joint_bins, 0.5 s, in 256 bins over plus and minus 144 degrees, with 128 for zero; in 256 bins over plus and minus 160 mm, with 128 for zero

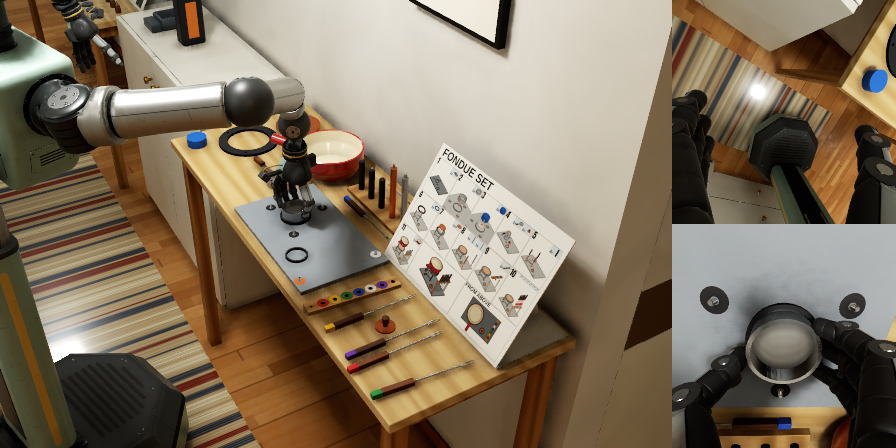R joints 107 53 -127 97 -64 9 51, 528 -357 48, 1 4 -100, 15 99 4, 62, tips 0 -40 145, 23 33 146, 0 39 147, -23 32 146. L joints 139 81 -130 110 -76 15 -138, 485 422 200, 24 -24 -94, 18 -94 28, 126, tips 0 76 145, 23 -74 147, 0 -74 147, -23 -74 147. Torso joints 719. Base. Camera -517 -1547 1135, 57 57 -59, 70 -71 -1

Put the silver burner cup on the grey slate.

127 128 128 127 129 127 128 95 128 128 128 128 128 128 128 128 128 128 128 128 128 128 128 128 128 128 128 255 128 128 128 128 128 128 128 128 128 128 128 128 128 128 128 128
